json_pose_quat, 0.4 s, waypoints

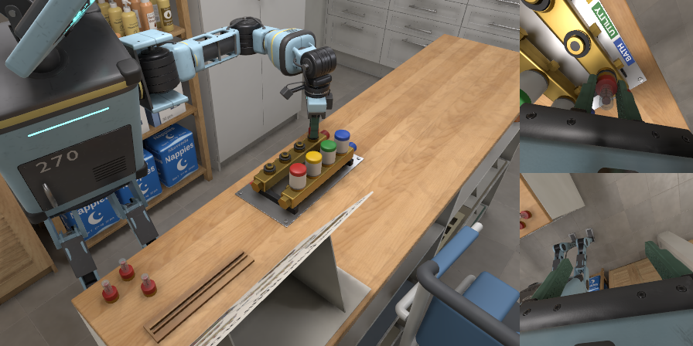R 307 -394 345, 0 0 -100, 0 -100 0, 110. L 292 588 93, 0 0 -100, -78 62 0, 30. Base. Camera 989 -94 763, -62 43 -65, 59 80 -3
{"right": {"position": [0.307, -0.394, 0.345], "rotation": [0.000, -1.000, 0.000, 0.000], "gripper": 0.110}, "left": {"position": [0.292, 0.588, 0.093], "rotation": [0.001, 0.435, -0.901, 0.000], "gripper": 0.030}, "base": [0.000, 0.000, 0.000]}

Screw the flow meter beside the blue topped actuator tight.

{"left": {"position": [0.292, 0.589, 0.094], "rotation": [0.001, 0.104, -0.995, 0.000], "gripper": 0.000}, "base": [0.000, -0.001, -0.001]}
